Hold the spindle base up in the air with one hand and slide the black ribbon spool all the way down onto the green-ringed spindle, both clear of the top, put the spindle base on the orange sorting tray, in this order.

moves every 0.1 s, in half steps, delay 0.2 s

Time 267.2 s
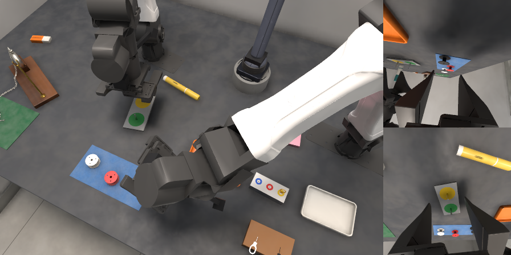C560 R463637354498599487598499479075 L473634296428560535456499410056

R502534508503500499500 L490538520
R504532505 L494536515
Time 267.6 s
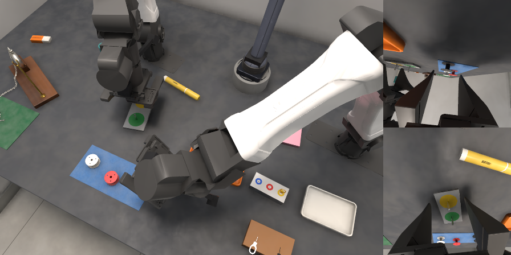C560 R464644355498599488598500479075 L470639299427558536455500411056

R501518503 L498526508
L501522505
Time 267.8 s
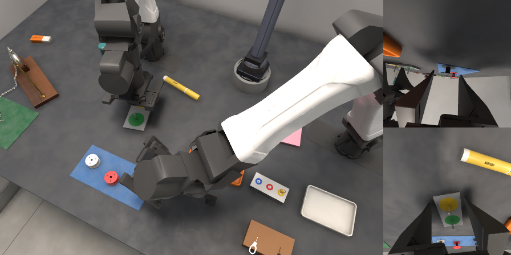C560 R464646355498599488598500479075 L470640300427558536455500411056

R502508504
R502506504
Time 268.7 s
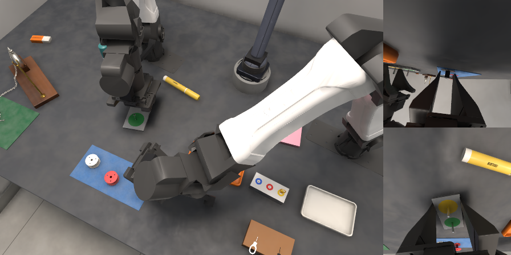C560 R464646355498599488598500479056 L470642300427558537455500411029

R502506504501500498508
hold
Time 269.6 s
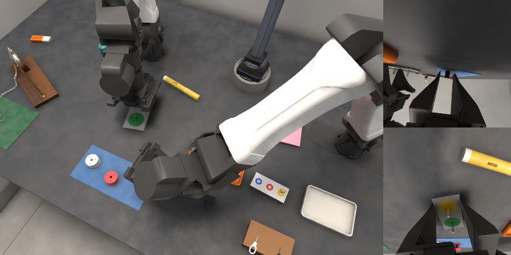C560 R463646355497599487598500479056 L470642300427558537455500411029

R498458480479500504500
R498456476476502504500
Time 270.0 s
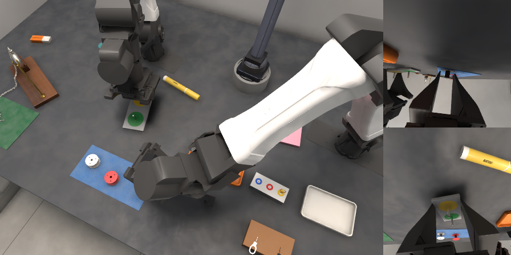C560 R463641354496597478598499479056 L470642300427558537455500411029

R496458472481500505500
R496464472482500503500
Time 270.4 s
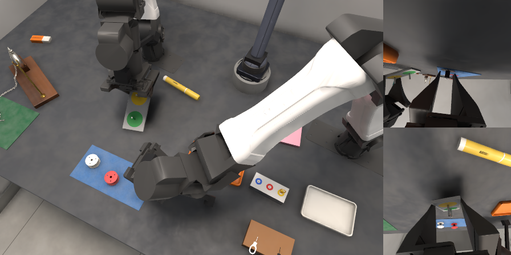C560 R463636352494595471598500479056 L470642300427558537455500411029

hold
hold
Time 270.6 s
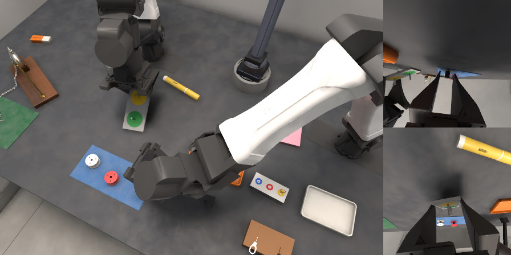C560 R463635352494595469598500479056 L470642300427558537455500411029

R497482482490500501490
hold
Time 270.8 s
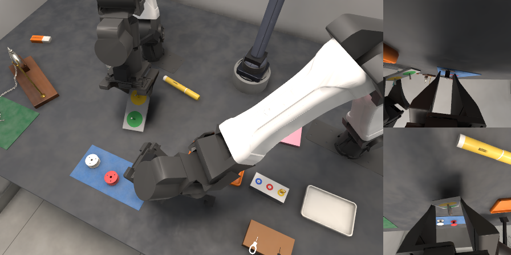C560 R463635352494595469598499479056 L470642300427558537455500411029

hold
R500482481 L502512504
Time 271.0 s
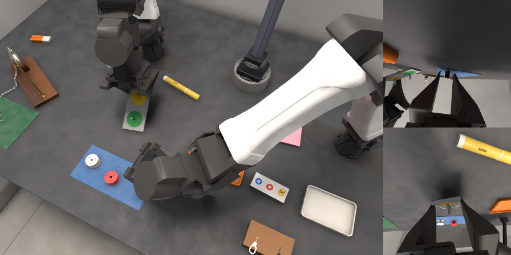C560 R463635352494595469598499479056 L470642300427558537455500411029

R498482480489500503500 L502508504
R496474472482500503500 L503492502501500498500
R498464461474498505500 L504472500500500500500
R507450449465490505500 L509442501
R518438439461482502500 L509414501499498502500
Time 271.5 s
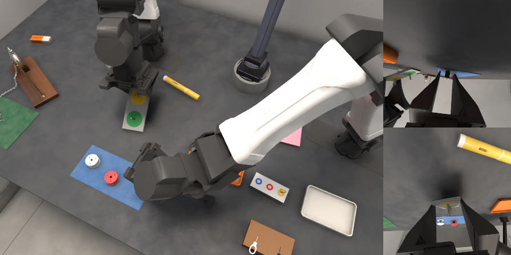C560 R463634351493594467598500479056 L470641300427558537455500411029

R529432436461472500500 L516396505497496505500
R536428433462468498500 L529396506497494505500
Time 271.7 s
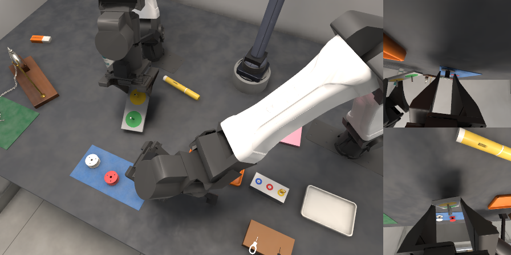C560 R464632349494592461598499483056 L472638300429560537455502411029

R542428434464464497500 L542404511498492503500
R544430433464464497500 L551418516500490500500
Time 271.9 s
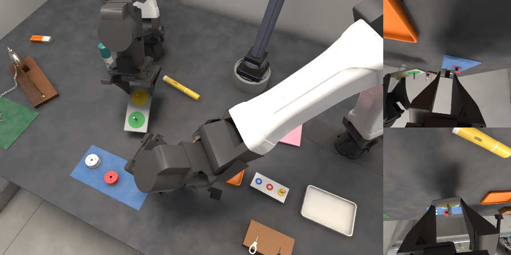C560 R467628346499589454600497492056 L474628301428559536456501410029

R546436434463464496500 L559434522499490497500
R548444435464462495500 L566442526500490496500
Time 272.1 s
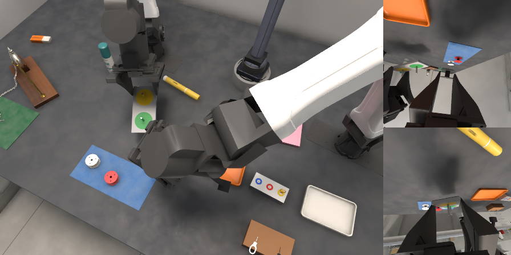C560 R471624343506586450600496504056 L477619302426558533459500409029

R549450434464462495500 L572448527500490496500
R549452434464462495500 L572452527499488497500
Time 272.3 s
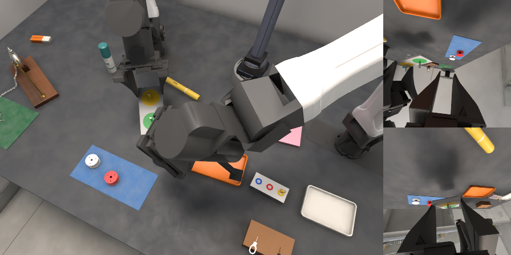C560 R475622340513583446599495516056 L483612304425559531462500408029

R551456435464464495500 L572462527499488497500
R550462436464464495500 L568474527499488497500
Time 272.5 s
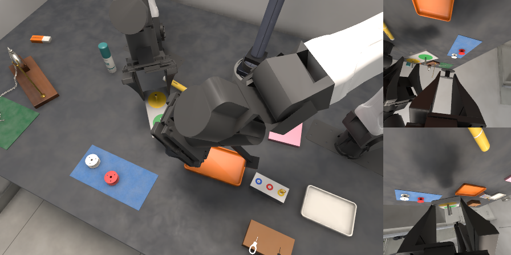C560 R479621337521580444596495528056 L489607306425559528465500406029

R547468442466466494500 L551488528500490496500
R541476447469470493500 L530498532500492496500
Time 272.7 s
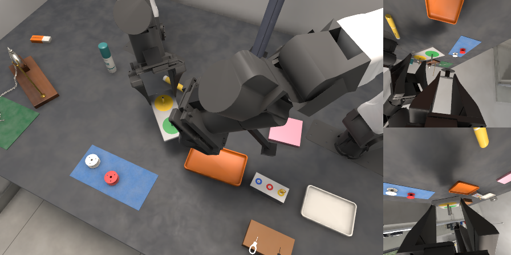C560 R483620334528577442592496539056 L496603309424559525469500405029

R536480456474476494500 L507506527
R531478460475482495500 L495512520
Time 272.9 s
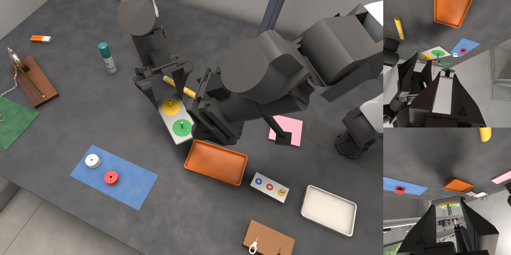C560 R486620331535573441588497548056 L500602312423560523472500404029

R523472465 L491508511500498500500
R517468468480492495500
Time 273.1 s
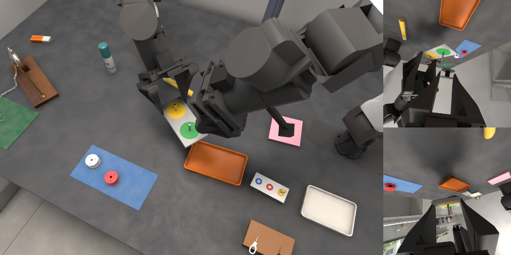C560 R488621330539572442584498553056 L500603314424561522473501404029

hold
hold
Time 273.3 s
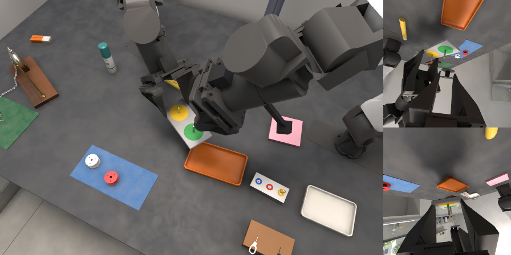C560 R489622329540571442584498555056 L499602315423561521473500404029

L491514507502500497496
L486520512503500495509
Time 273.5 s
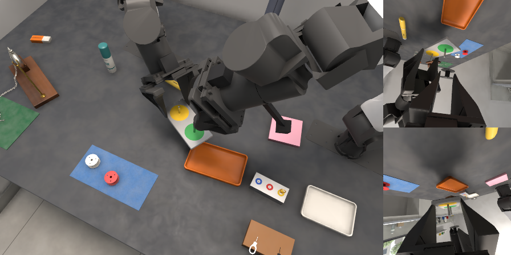C560 R489622329540571442583498555056 L499602315423560521473500404029

L483520513
L484512511501500498500
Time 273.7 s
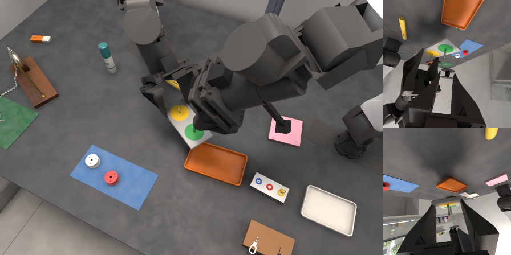C560 R489622329540571442583498555056 L499604316424561522473501404029

L485506510501500498500
L486506508
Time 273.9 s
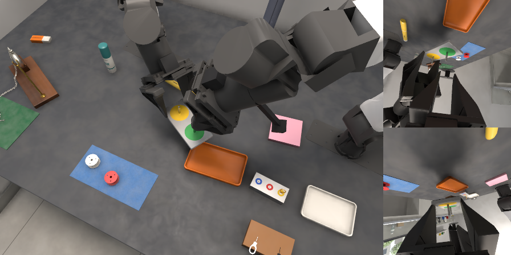C560 R489622329540571442583498556056 L497606317425562523473503404029

hold
hold
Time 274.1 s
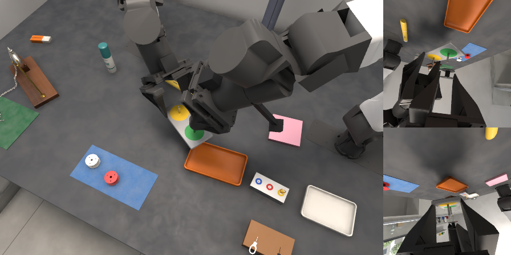C560 R489622329540571442583498555056 L497607318426563523473503404029

hold
L493502503502498501500
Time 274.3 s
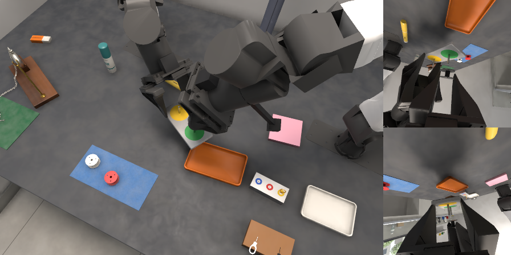C560 R489622329540571442583498555056 L496607318426564523473504404029

L495510504503500502500
L497516505
L501522505503500499500
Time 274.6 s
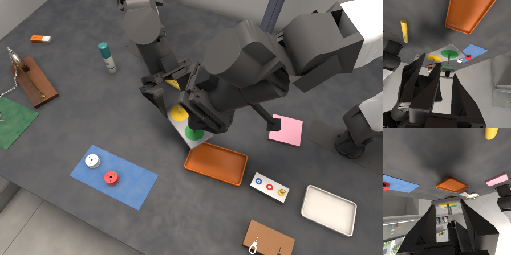C560 R489622329540571442583498555056 L496607318426563523473504404029

L501518505504500498500
L501514505
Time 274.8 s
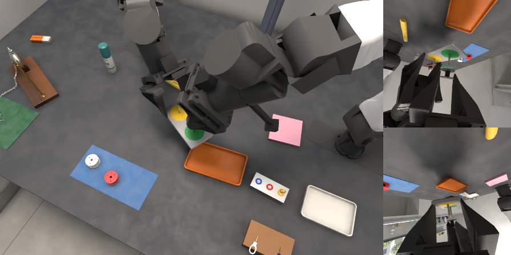C560 R489622329540571442583498555056 L496609319426562524473505404029

hold
hold
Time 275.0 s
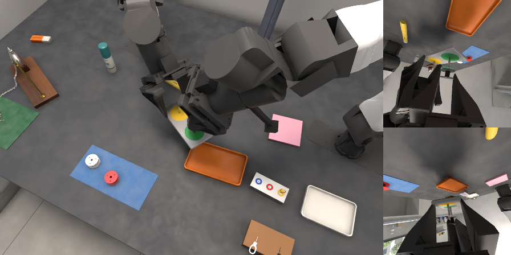C560 R489622329540571442583498556056 L496610319426563524473505404029

hold
L500508504
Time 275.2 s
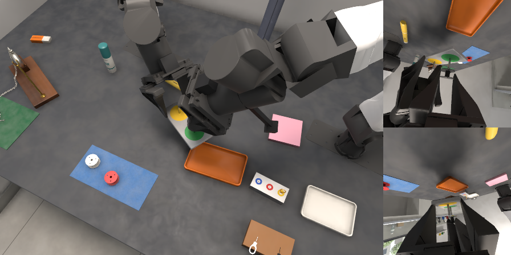C560 R489622329540571442583498555056 L496610319426563524473505404029

hold
L498510503
L498510503
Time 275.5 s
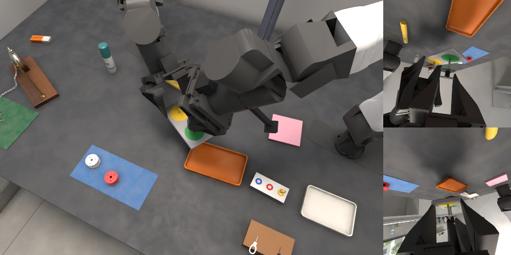C560 R489622329540571442583498555056 L496610319426563524473505404029

L500514504
L500516504
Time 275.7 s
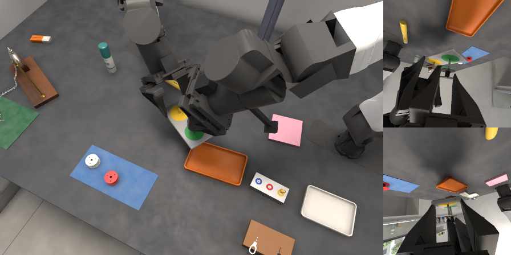C560 R489622329540571442583498555056 L496610319426562524473505404029

L500516504
L500514504
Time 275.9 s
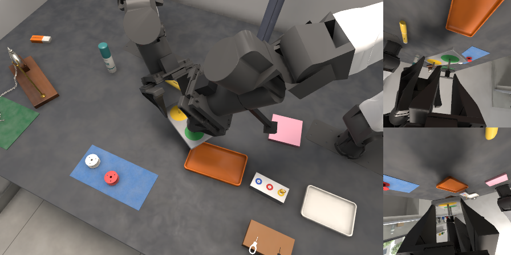C560 R489622329540571442583498555056 L496611319426562524473505404029

hold
hold
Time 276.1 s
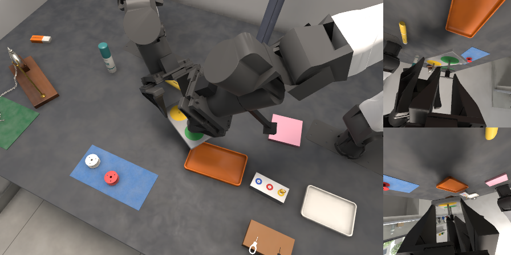C560 R489622329540571442583498555056 L496611319426562524473505404029

hold
L502510501503500507509
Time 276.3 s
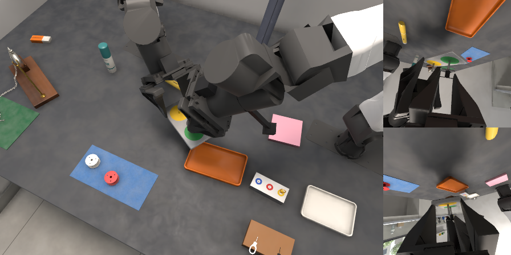C560 R489622329540571442583498555056 L496612319425562524473505404029

L503508499503498514500
L503504502503500514509
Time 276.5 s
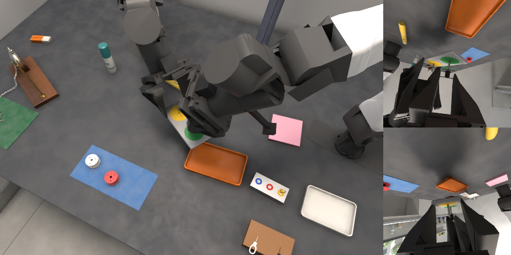C560 R489622329540571442583498555056 L496612319425562524473505404029

L503502499504500509500
hold
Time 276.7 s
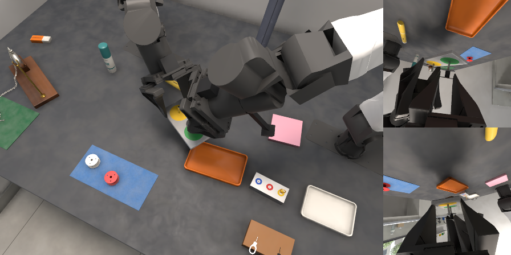C560 R489622330540572443583498555056 L496612319422557524473504404029

L503500499
hold
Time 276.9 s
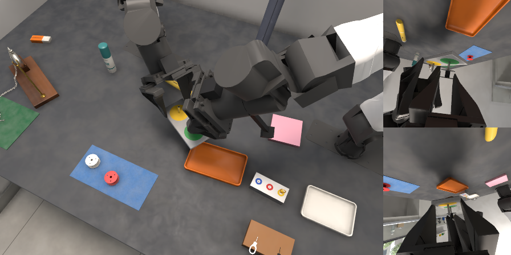C560 R489622330540572443583498555056 L496612319421555525473505404029

hold
L503506499503498507500
L502510501504498509500
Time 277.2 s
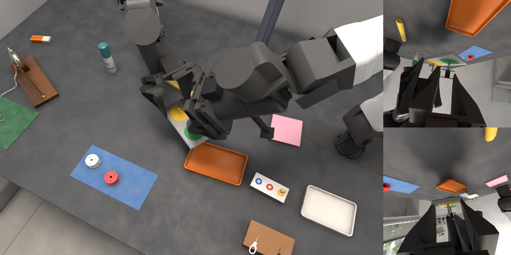C560 R489622330540572443583498555056 L496612319420555525473505404029

L502514501504500509500
L503516499504500509500
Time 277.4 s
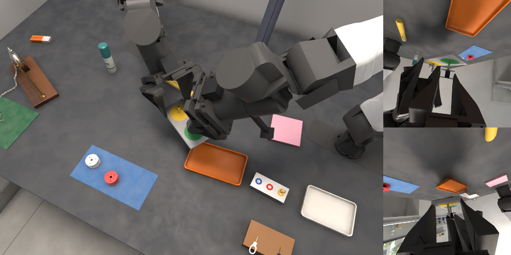C560 R489622330540572443583498555056 L496613319419553525473505404029

L504518500
L504520500
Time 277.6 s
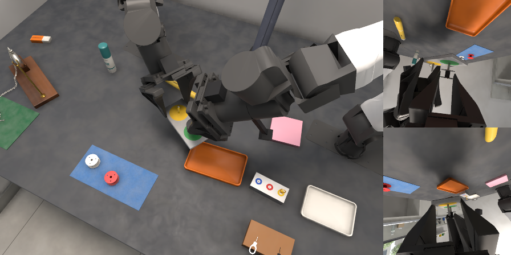C560 R489622330539572443584498555056 L496613319417550526473504404029

L503516499
L501514498
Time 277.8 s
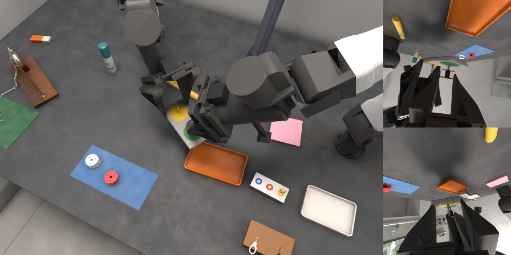C560 R489622330539572443583498555056 L496615319416548526473504404029

hold
hold
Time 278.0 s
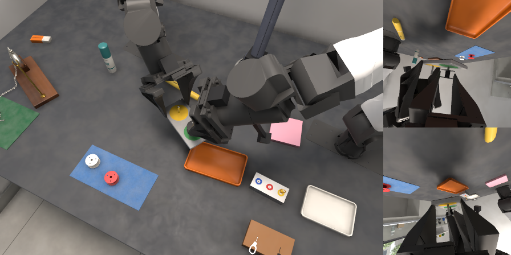C560 R489622330539572443583498555056 L496616319416548526473504404029

hold
L502514501
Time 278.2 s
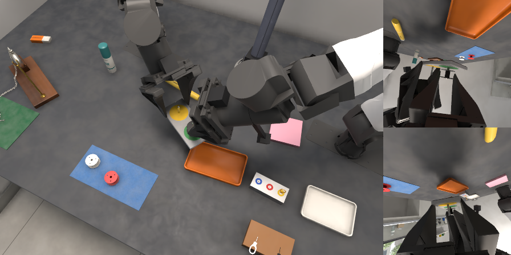C560 R489622330539572443583498555056 L496616319416548526473504404029

L502518501
L501518498
L501516498
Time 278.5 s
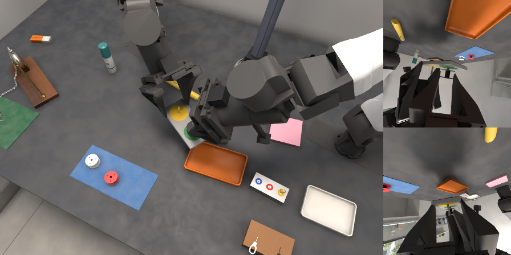C560 R489622330539572443583498555056 L496616319416548526473504404029

hold
hold
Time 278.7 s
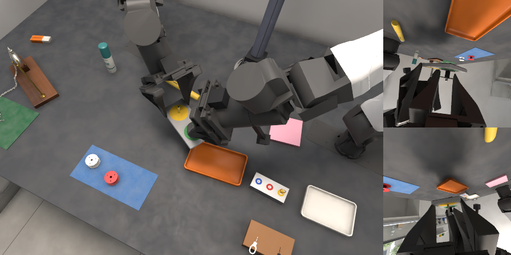C560 R489622330540572443583498555056 L496617319416548526473504404029

L502512501502500497511
hold
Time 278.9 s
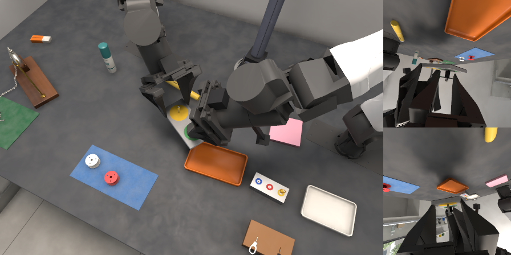C560 R489622330539572443583498555056 L496617319416548526473504404029

L502510501
hold
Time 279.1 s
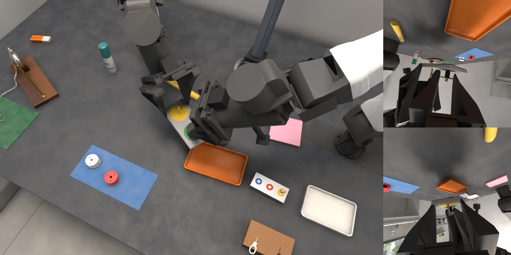C560 R489622330539572443583498555056 L496618319416548526473505404040

L510500499
L522486494
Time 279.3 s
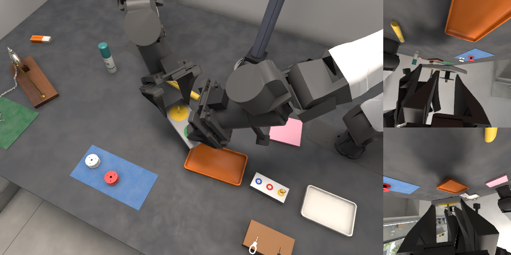C560 R489622330539572443583498555056 L496618319416548526473505404040

R519464460478490494500 L544474489
R525468454478482494500 L564464482
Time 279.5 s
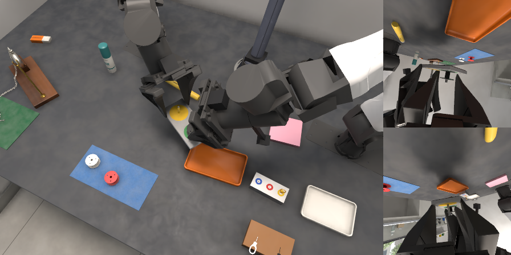C560 R489622330539572443583498555056 L497617319417549526473505404040

R529474447479474492500 L578468479499500502500
R534474439479468492500 L587480480
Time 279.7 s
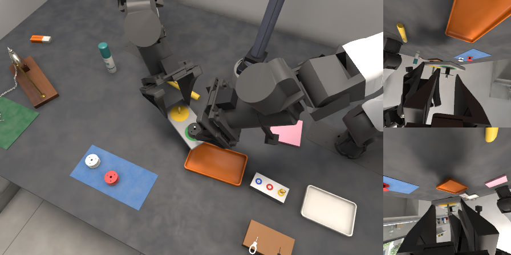C560 R490623329542572445581498558056 L503613317416548526473505404040

R535472430476464493500 L586492481501500498535
R535472426475462492500 L575496484
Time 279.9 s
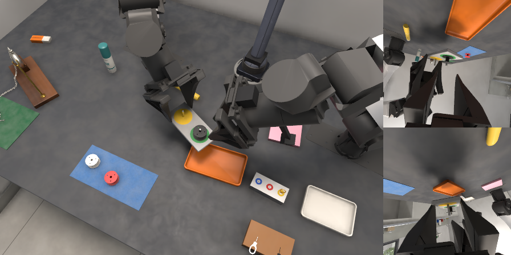C560 R492626328547573450575496566056 L511610315416548525474504404040

R535476426476460493500 L561498488
R536480428479460492500 L547498491
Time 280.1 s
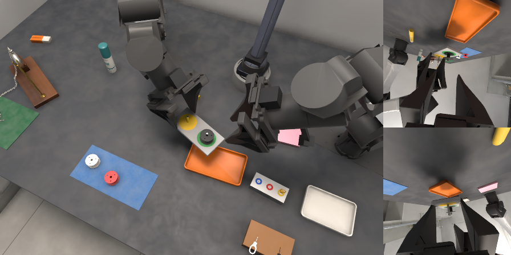C560 R494627324553572455567497574056 L518609313416548525474505404068

R536482433480462490500 L534500494501502498500
R534484439483462490500 L519504500
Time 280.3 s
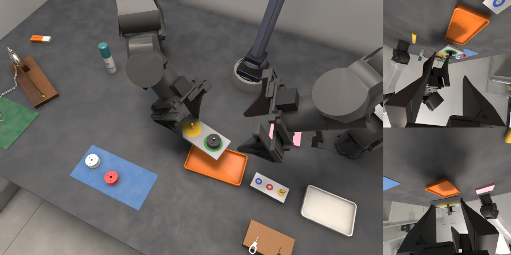C560 R497629320559571462557497582056 L522608312416548525474504404075

R534488443485464491500
R531494448485468491500
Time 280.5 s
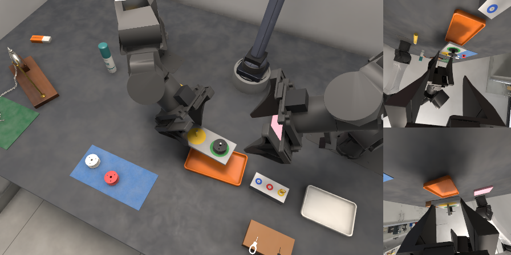C560 R499631317563571468547498588056 L524608311416548525473505404075

R526500457486478489500
R519504467487486490500
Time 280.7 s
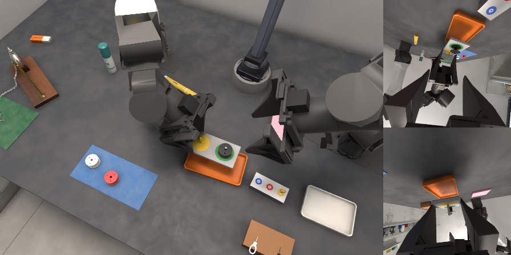C560 R501633314566570474538498592056 L524608311416548525473505404075

R516498473
hold
